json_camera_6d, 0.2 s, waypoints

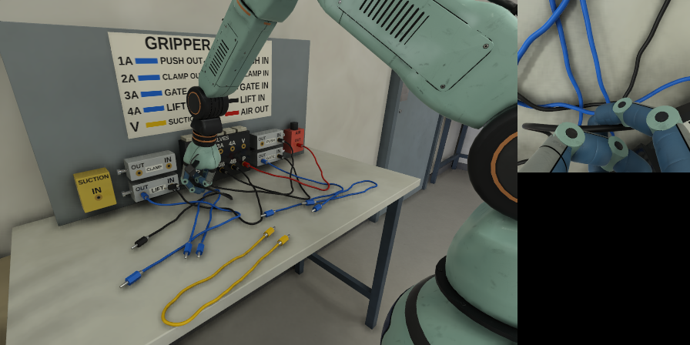R -164 50 751, -18 84 50, -77 -44 46, 10, tips 0 27 100, 5 -3 137, -5 -3 138. Base. Camera 413, -1 -93 -37
{"arm": {"position": [-0.164, 0.050, 0.751], "rotation": [-0.614, 0.301, -0.730, -0.768, -0.442, 0.463], "gripper": 0.010, "thumb": [0.000, 0.027, 0.100], "index": [0.005, -0.003, 0.137], "middle": [-0.005, -0.003, 0.138]}, "base": [0.000, 0.000, 0.000]}

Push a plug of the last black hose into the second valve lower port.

{"arm": {"position": [-0.170, 0.058, 0.737], "rotation": [-0.357, 0.349, -0.866, -0.908, -0.348, 0.234], "gripper": 0.015, "thumb": [0.000, 0.028, 0.100], "index": [-0.007, -0.004, 0.130], "middle": [0.009, -0.005, 0.129]}, "base": [0.000, 0.000, 0.000]}
